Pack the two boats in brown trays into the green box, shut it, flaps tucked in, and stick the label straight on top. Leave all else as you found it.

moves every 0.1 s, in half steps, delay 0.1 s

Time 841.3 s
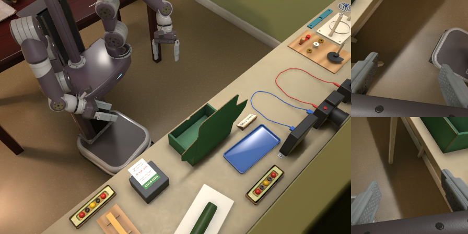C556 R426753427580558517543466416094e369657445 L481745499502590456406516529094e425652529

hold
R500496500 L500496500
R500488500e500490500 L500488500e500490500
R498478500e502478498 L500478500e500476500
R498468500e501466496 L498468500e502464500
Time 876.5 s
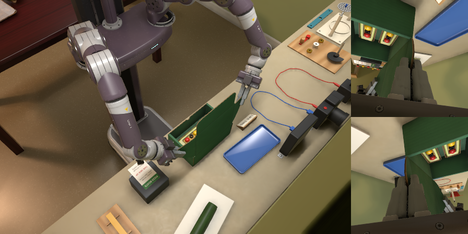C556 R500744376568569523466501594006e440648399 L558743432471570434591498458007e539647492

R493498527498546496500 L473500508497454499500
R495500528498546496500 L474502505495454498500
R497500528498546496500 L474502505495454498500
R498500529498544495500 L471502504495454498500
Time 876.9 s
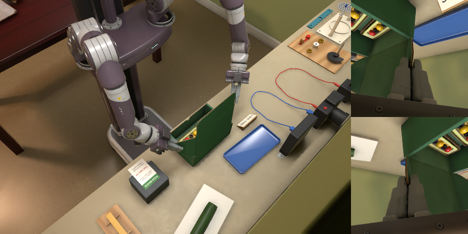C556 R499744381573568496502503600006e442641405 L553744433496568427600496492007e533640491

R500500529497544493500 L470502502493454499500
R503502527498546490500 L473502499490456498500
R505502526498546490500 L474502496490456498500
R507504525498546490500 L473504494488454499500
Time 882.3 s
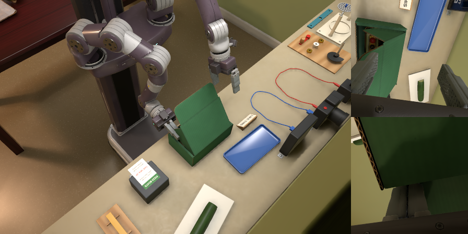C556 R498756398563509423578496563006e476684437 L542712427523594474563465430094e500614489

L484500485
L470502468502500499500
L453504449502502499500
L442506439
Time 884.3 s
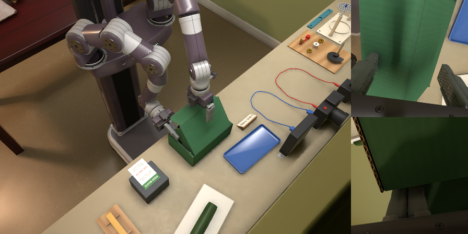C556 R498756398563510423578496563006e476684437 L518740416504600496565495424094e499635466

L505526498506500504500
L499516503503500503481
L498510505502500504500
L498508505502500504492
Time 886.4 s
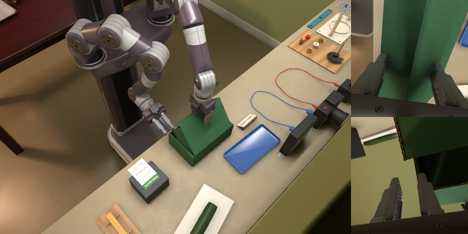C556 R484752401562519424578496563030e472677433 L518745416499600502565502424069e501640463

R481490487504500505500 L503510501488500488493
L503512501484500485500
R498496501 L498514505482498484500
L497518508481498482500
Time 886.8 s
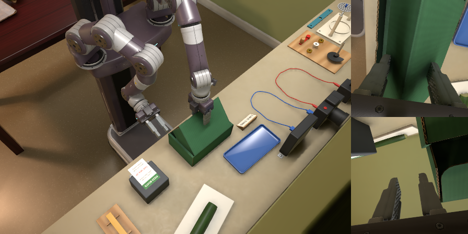C556 R481750399562523425578496563030e470675429 L519747415508599492565489425058e499638464

L496520511480500480500
L496520511480500480500
L493520510480500480500
L491522509478500481500
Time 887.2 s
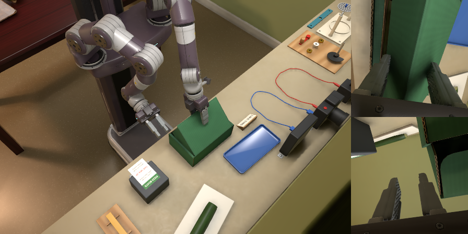C556 R481750399562523425578496563030e470675429 L518751417521595477562469428059e494638467

L491522509479500483500
L493520508482500484500
L494514507490500492506
L495506509507500506500
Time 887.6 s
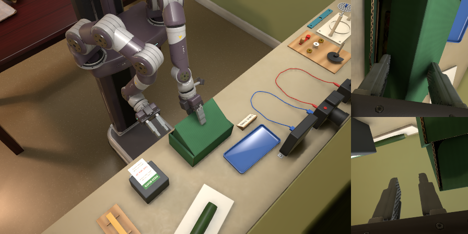C556 R481750399562523425578496563030e470675429 L516756419532588464557452434061e488648478

L493500510520500515511
L491502513523500518500
L491500513522500519500
L491502515518500516500
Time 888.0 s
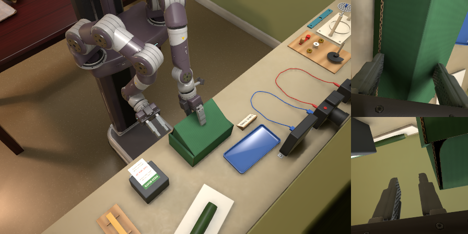C556 R481750398562523425578496563030e470675429 L514756420522594475562467429078e493640466

L490504516515500513517
L487506519514500511500
R499498503 L484506518511500510500
L486514517508500507500
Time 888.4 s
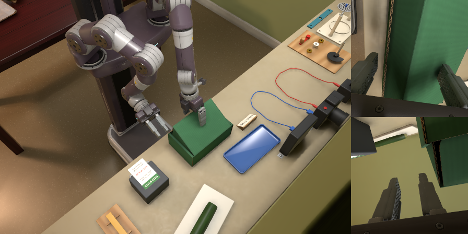C556 R481750399562523425578496563030e470675429 L512756423514598485564480426094e496638462

L491520513507500506500
L492522510506500504500
L493520510504500505500
L494520507503500503500
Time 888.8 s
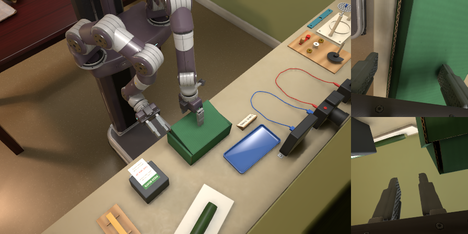C556 R481750399562523425578496563030e470675429 L511760425510599489565485425094e496641461

L494520507
L496518506
L498516505
L498512505
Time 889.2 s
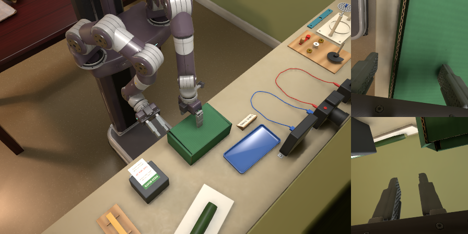C556 R481750399562523425578496563030e470675429 L510764425510599489565486425094e496644459

hold
L499502503
hold
hold
R480500489501494517500 L497482503
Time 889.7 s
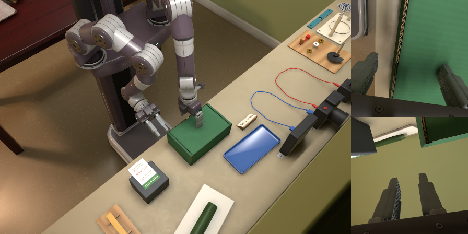C556 R481750399562523425578496563030e470675429 L510765425510599490565486425094e497644459

R457502478499486536503 L500462504500500500491
R431504463492476554500 L509444500494506501500
R416502455487466563504 L518438501488512499465
R432498465485468550500 L529454502485516491500
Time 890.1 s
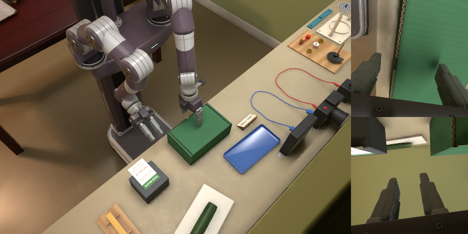C556 R470751393561540432566521572034e450665406 L512756425509599486562483424072e497636464

R453496479484474533500 L534474502483518488500
R467498484485478524500 L538484502482520489500
R471498485486480522500 L537486503481520487500
R469498485488480523500 L535486504483518486468
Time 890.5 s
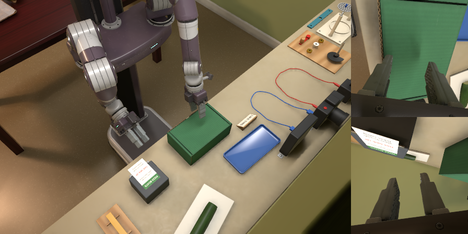C556 R460751387563548439543544579034e432659397 L519751425513595472549469419052e499634473

R467496484485478524500 L537484510481520482500
R466498483481474526500 L542482510479522479500
R466498483479470527500 L544482511480522476500
R466498483477468528500 L548482509479524477487
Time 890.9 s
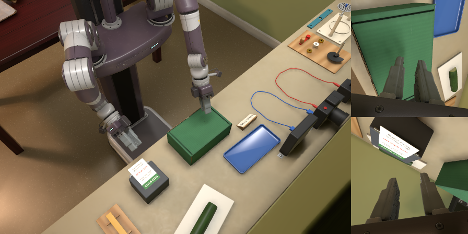C556 R453751383564553444519560578034e417654395 L527747425520587455531451419020e497642490

R460498479470458536500 L561476508466528487500
R451498474463448543500 L570470508456534496500
R452498476459444545500 L554476508463528501500
R455498479463448543500 L533486509477518504500
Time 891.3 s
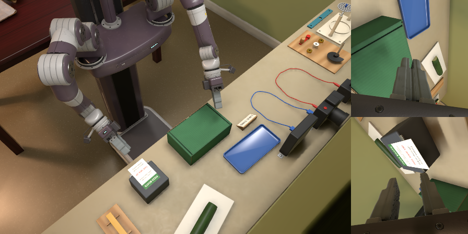C556 R444751378567558453475576560034e403648396 L540742426514570430509429431004e505647498

R467498484471460533500 L515492504488510503500
R479498492481474522500 L503496503
R489498496492488510500e498492505 L499498503e507492492
hold
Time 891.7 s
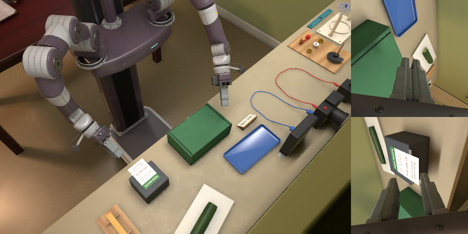C556 R438751375565564459446577534034e399644398 L543740426508564424506424436004e509647498

R502498504500500500500
hold
hold
hold
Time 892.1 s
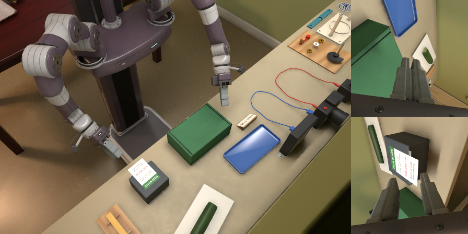C556 R438751375565564460445577534034e399644398 L543740426508565424506424436004e509646498

L500498504
hold
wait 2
R513508501505502496504
R529522496507504492509
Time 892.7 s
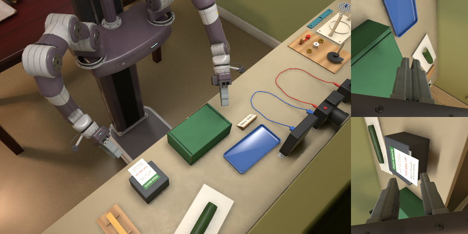C556 R439751375566564460447577535038e400645397 L543740427508565424506424436004e509646498

R544538491513504490500
R553546487517506488500
R549540487513506490500
R539530489507504492500
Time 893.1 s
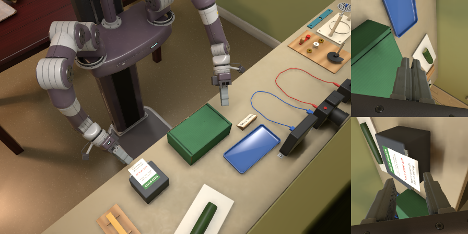C556 R450761371569563464454577545043e409655392 L543741426508565424506424436004e509646498

R531524490
R526522490
R522518490500500500500
R517512494500500500481
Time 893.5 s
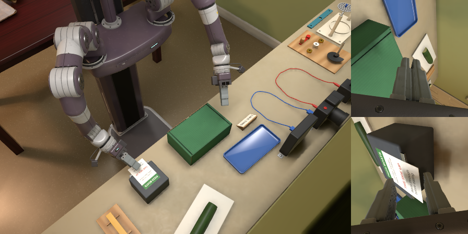C556 R456766369570562465456577546043e414661391 L543740427508565424506424436004e509646498

R506496499
R497480508500500500473
R495474504
R498478505
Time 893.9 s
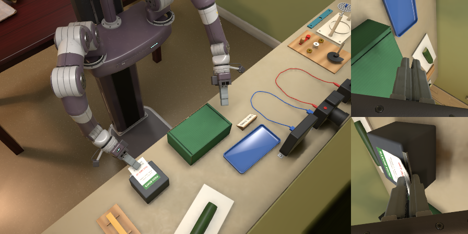C556 R456764369570562465456577547008e414659391 L543740427508565424506424436004e509646498

R498486505
R497492503
hold
R499498503500500500492
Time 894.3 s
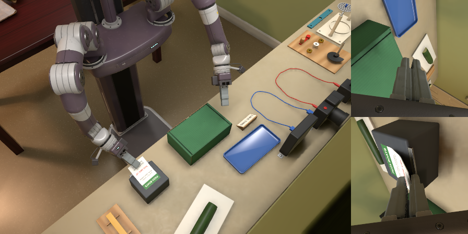C556 R456762370570562465456577546008e414657392 L543740427508565424506424436004e509646498

hold
hold
hold
hold
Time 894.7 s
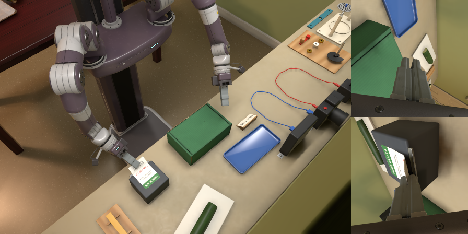C556 R456762370570562465456577547000e414657392 L543740427508565424506424436004e509646498

hold
hold
hold
R496478502
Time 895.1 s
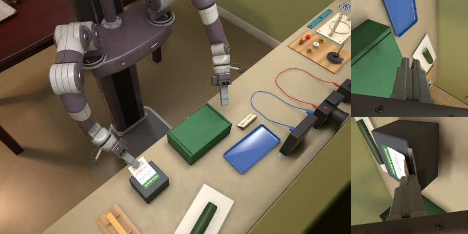C556 R456762370570562465455576547000e414657392 L543740427508565424506424436004e509646498

R495454502497500499500
R492434506493500494500
R492422510490502492500
R500420520489506485500
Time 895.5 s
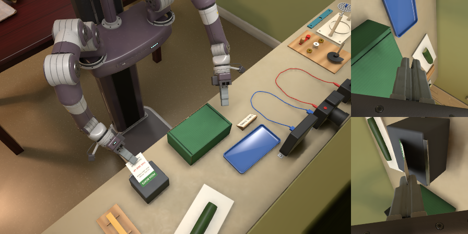C556 R454749370572558462458580544000e412647396 L543740427508565424506424436004e509646498

R520428530490510483500
R555456550495518485500
R589482565501522488500
R602496575499520494500
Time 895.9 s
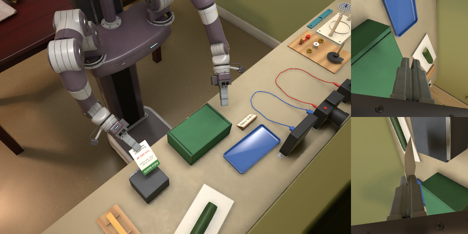C556 R465740380571550451472585545000e425642402 L543740427508565424506424436004e509646498

R600498580493516499500
R598496581486510502500
R592496577483502501500
R575496565487486495500
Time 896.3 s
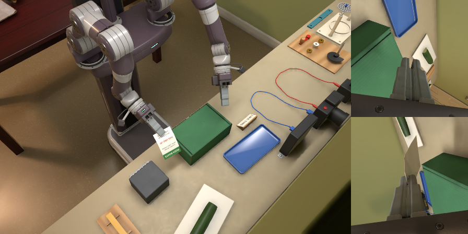C556 R486739396567546441475588540000e456645422 L543741427508565424506424436004e509646498

R561496552490470493500
R565498552496476495500
R573500559
R562498551
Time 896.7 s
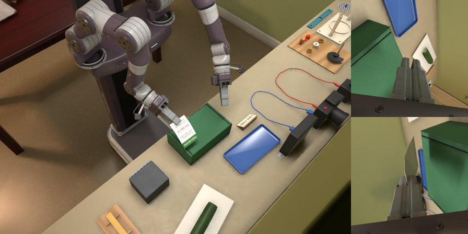C556 R501739408576541450473591532000e464647434 L543741426508565424506424436004e509646498

R540498535
R516498517
hold
hold
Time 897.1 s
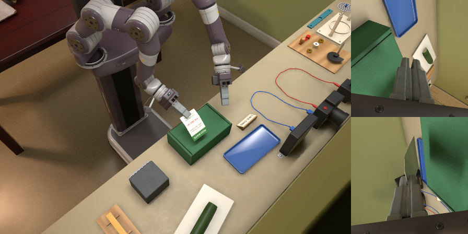C556 R506739413576541450472591532000e467647440 L543741427508565424506424436004e509646498

R497498499
hold
hold
hold
